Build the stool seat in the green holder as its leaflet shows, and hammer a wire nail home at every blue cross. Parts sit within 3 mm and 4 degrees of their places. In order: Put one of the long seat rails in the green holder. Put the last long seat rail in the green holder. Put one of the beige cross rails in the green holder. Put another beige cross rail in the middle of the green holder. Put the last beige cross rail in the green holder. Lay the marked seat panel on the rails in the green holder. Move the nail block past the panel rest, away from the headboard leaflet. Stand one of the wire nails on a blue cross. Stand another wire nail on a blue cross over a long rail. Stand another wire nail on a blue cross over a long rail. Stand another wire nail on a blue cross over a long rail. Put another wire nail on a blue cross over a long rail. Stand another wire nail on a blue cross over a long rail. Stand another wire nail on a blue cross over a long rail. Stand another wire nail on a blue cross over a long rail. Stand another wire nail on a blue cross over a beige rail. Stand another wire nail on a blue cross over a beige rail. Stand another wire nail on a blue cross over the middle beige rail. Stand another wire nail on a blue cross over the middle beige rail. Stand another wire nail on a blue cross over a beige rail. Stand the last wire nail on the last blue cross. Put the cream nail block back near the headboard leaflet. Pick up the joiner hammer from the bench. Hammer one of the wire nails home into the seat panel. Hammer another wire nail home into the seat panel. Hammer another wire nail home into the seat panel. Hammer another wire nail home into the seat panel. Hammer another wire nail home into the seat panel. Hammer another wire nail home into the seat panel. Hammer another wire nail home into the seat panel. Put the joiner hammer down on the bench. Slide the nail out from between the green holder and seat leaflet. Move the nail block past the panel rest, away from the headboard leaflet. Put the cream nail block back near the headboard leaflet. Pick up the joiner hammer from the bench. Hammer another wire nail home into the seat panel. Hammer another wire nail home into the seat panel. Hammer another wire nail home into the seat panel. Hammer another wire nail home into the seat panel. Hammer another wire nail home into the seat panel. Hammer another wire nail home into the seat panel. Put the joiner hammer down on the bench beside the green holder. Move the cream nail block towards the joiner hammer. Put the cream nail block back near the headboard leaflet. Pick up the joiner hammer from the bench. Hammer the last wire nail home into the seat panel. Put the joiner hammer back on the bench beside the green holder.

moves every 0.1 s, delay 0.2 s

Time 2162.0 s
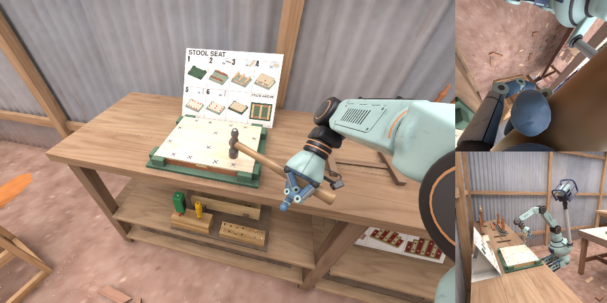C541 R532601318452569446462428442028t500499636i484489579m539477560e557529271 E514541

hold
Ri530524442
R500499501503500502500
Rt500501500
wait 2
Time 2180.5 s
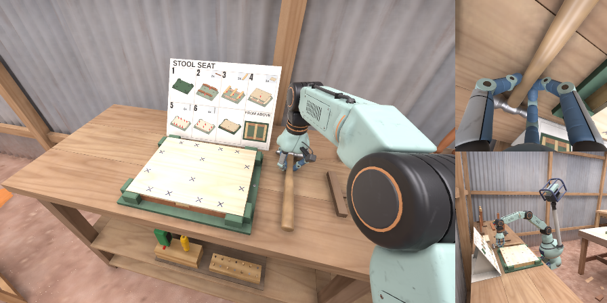C541 R548616370501600500403501524013t500475646i506507642m494507642e551542283 E514541

R500498500
hold
Ri494478489m507477488
Ri495478489m506477488
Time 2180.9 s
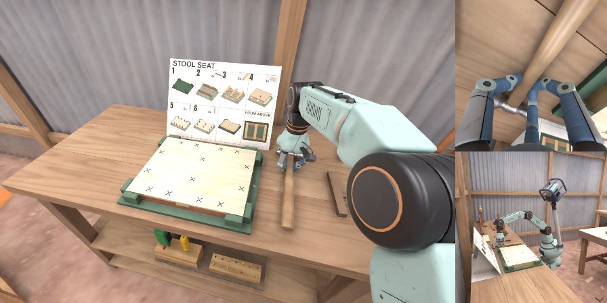C541 R548616370501600500403501524013t500475646i506507642m494507642e551542283 E514541

R500501500t500532481i494482491m506482491
Rt500513494i498495497m502494497
Rt500499500i502500500m498500500
R500499500t500497500i504501500m496501500
Rt500496500i506501501m494501501
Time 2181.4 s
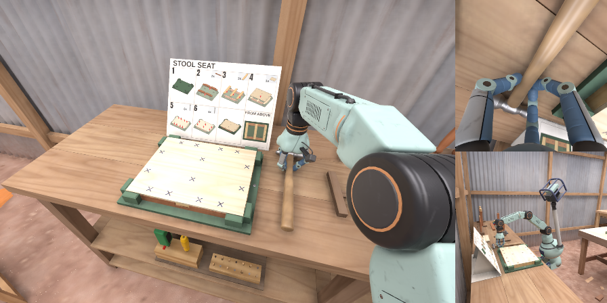C541 R548616370501600500403501524014t500475646i506507642m494507642e551542284 E514541

Rt500485500i522510503m477510503
Rt500484500i528512504m472512504
Rt500492500i521510503m477510503
Rt500501499i509504501m490504501
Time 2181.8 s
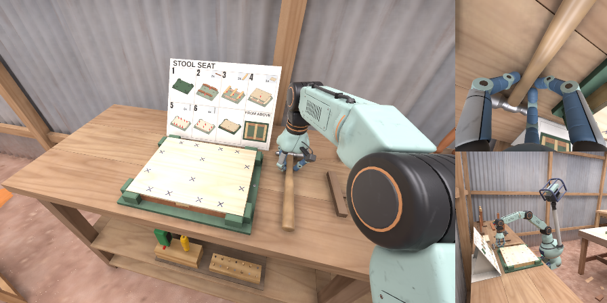C541 R548616370501600500403501524028t500468647i514510643m486511643e551542284 E514541

Rt500504500i501501501m499500501
hold
hold
R500499500
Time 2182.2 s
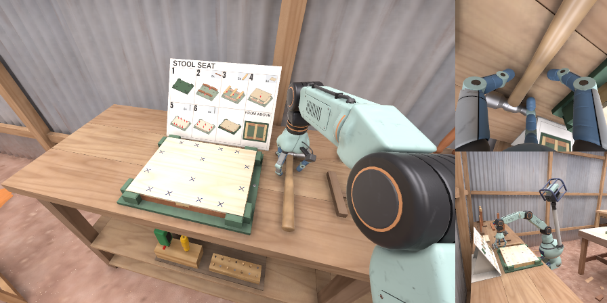C541 R548616370501600500403501524062t500461646i533519646m466520646e551542284 E514541

R500493499500500501500
R500485498
R500477494
R500472489
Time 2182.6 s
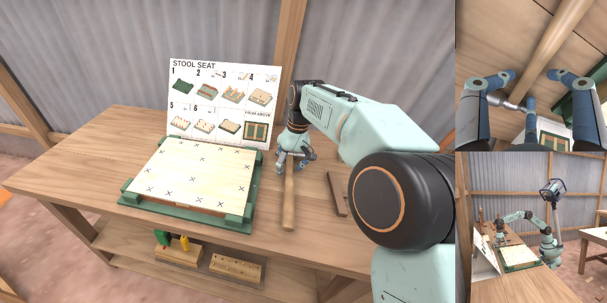C541 R548615370501600500403501524060t500462647i533519647m467519647e551542283 E514541

R500471480
R500471472
R500472468
R500473468
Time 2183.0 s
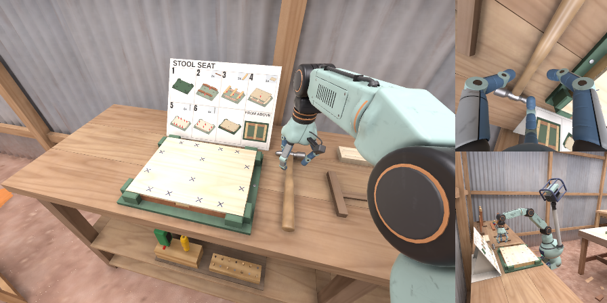C541 R548602363500600500403500524060t500462647i533519647m467519647e552535278 E514541

R500478474
R500484481
R500491490
hold
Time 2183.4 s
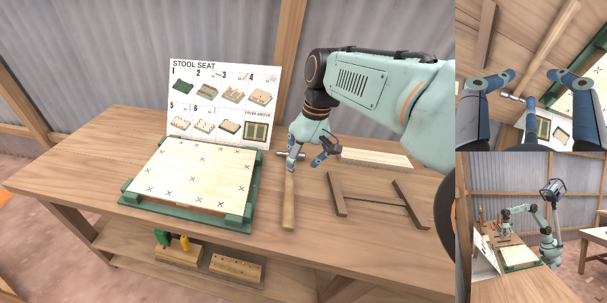C541 R549591351500600501403500524060t500462647i533519647m467519647e552523265 E514541

hold
hold
hold
hold
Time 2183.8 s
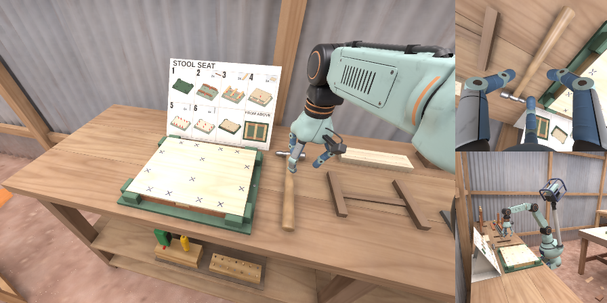C541 R549590349500600500403500524060t500462647i533519647m467519647e553522262 E514541

hold
hold
hold
hold
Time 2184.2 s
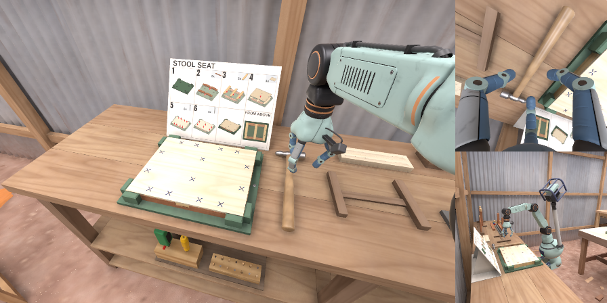C541 R549590349500600500403500524060t500462647i533519647m467519647e553522262 E514541

hold
hold
hold
hold
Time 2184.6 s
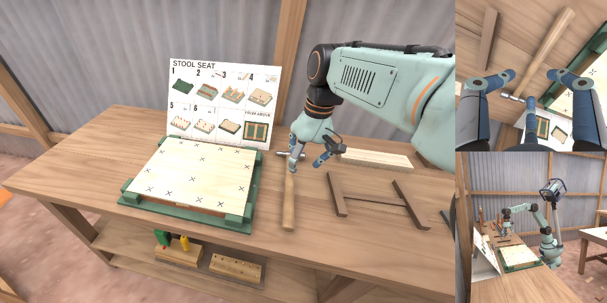C541 R549590349500600500403500524060t500462647i533519647m467519647e553522262 E514541

done
